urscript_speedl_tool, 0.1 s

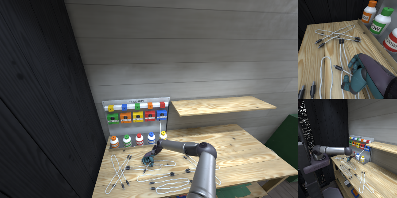R -9 906 475, -3 85 -53, -87 24 44, 15, tips 17 27 106, 17 71 109, 6 44 75, -10 40 66, -22 39 59. Base. Camera 930, 0 47 88, 100 0 0

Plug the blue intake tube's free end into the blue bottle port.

speedl(in_tool([0.047, -0.018, 0.018, -0.52, 0.14, -0.30]), a=5)
rq_move(218)
set_thumb([0.000, 0.000, 0.000])
set_index([0.010, -0.001, -0.001])
set_middle([0.000, 0.000, 0.000])
set_ring([0.000, 0.000, 0.000])
set_little([0.000, 0.000, 0.000])
set_base([0.000, 0.000, 0.00])
